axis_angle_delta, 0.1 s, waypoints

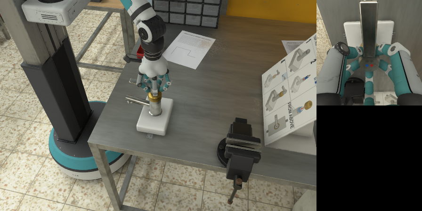R 587 -299 180, 0 0 -100, 82 57 0, 37, tips 0 -26 146, 26 -9 145, 16 22 145, -15 21 145, -25 -8 145. Base. Camera 787 -995 878, -17 65 -74, 97 24 -2

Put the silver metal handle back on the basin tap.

position: 0.0 0.1 -0.5; rotation: 0.06 0.06 -1.00 0.5; gripper: 2.2; thumb: 0.0 2.3 -1.3; index: -2.9 1.0 -1.9; middle: -1.6 -2.6 -1.8; ring: 1.7 -2.3 -1.7; little: 2.9 0.7 -1.8
base: 0.0 0.0 0.0
